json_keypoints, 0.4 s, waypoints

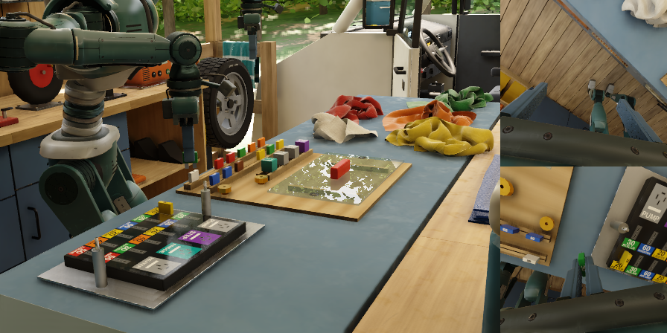R 300 -426 117, 0 0 -100, 9 -100 0, 8. L 411 325 234, 0 0 -100, 0 -100 0, 110. Base. Camera 468 -1590 435, -4 96 -29, 100 3 -3
{"right": {"points": [299.3, -426.5, 237.0, 298.7, -412.5, 117.0, 301.1, -440.1, 117.0]}, "left": {"points": [411.1, 325.5, 353.8, 411.1, 260.5, 233.8, 411.1, 390.5, 233.8]}, "base": [0.0, 0.0, 0.000]}

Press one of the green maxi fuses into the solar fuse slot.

{"right": {"points": [257.0, -518.6, 217.2, 260.0, -508.3, 97.3, 254.5, -527.6, 97.2]}, "left": {"points": [411.2, 325.4, 353.8, 411.3, 260.4, 233.8, 411.2, 390.4, 233.8]}, "base": [-0.2, -0.1, 0.000]}
